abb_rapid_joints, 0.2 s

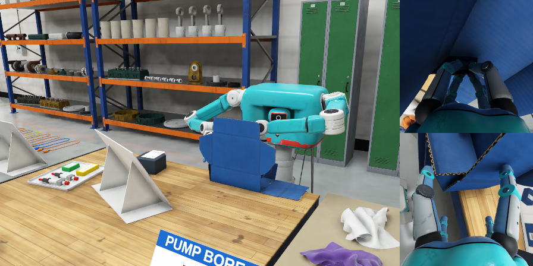R joints 9 62 -27 136 49 -40 104, 391 -192 861, 56 64 -53, 72 -69 -7, 126, tips 0 -73 123, 75 0 123, 0 72 123, -72 0 123. L joints 85 32 -79 94 -105 83 -23, 485 71 855, 20 5 -98, -21 -97 -9, 2, tips 0 8 122, 7 0 123, 0 -8 122, -7 0 122. Torso joints 389. Base. Camera 1826 673 1454, -80 -54 -26, -56 83 -2
T_ROB_R: MoveAbsJ [9.4,62.2,-27.0,136.4,49.1,-39.9,104.5], vmax, fine, tool0;
T_ROB_R: g_MoveTo 126.1;
T_ROB_R: Set_thumb [0.0,-72.8,123.3];
T_ROB_R: Set_index [74.7,0.0,122.8];
T_ROB_R: Set_middle [0.0,72.4,123.0];
T_ROB_R: Set_ring [-72.1,0.0,123.3];
T_ROB_L: MoveAbsJ [85.0,32.2,-79.3,93.8,-105.2,82.9,-22.8], vmax, fine, tool0;
T_ROB_L: g_MoveTo 2.0;
T_ROB_L: Set_thumb [0.0,7.8,121.7];
T_ROB_L: Set_index [7.1,0.0,122.5];
T_ROB_L: Set_middle [0.0,-7.6,122.2];
T_ROB_L: Set_ring [-7.0,0.0,122.2];
Set_torso [388.7];
Set_base [0.0,0.0,0.0];

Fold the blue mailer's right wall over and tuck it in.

T_ROB_R: MoveAbsJ [17.8,60.5,-28.9,132.5,54.9,-46.8,107.0], vmax, fine, tool0;
T_ROB_R: Set_thumb [0.0,-72.2,123.6];
T_ROB_R: Set_index [74.9,0.0,122.8];
T_ROB_R: Set_middle [0.0,72.6,122.8];
T_ROB_R: Set_ring [-72.4,0.0,123.2];
T_ROB_L: MoveAbsJ [83.8,32.2,-79.8,93.0,-105.3,81.8,-23.5], vmax, fine, tool0;
T_ROB_L: g_MoveTo 0.0;
T_ROB_L: Set_thumb [0.0,-16.2,102.7];
T_ROB_L: Set_index [-28.0,0.0,88.6];
T_ROB_L: Set_middle [0.0,27.3,89.2];
T_ROB_L: Set_ring [27.0,0.0,90.2];
